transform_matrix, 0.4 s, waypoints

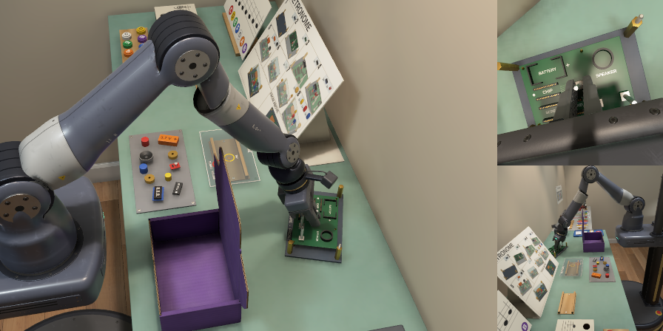R 633 51 36, 40 -13 -91, -33 -95 -1, 11. Base. Camera 290 -728 1054, 16 68 -71, 98 -21 3
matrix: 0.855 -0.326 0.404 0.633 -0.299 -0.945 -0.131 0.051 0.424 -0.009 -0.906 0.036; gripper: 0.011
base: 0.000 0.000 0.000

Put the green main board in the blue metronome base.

matrix: 0.857 -0.316 0.408 0.622 -0.288 -0.949 -0.131 0.061 0.428 -0.006 -0.904 0.035; gripper: 0.000
